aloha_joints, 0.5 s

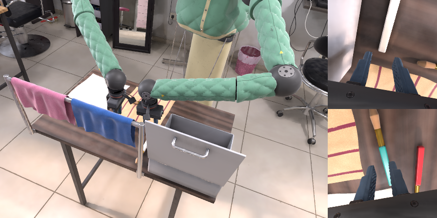R joints 80 24 -108 91 80 -68 -41, 772 -10 825, -1 0 -100, 93 36 -1, 23. L joints 72 39 -97 101 70 -81 84, 727 158 829, -3 10 -99, 32 -94 -11, 36. Torso joints 780. Camera 1330 587 1653, -62 -38 -69, -60 80 10
[1.251, 0.683, -1.694, 1.763, 1.230, -1.409, 1.471, 0.33, 1.403, 0.420, -1.892, 1.582, 1.399, -1.189, -0.720, 0.21, 0.780]

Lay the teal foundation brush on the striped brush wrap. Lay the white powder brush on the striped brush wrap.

[1.233, 0.678, -1.698, 1.748, 1.213, -1.392, 1.468, 0.33, 1.382, 0.410, -1.894, 1.553, 1.379, -1.170, -0.726, 0.21, 0.780]
